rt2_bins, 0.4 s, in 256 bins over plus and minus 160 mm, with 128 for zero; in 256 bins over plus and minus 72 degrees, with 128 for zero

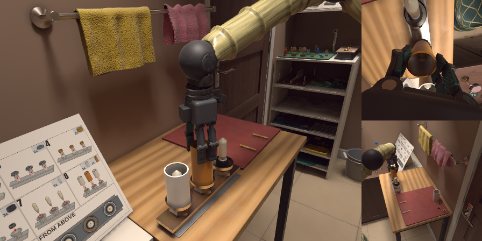R 698 86 989, 0 0 -100, -80 60 0, 56. Camera 444 556 1315, 50 -76 -41, -85 -53 -6

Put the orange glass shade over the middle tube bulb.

0 128 128 127 128 128 128 96
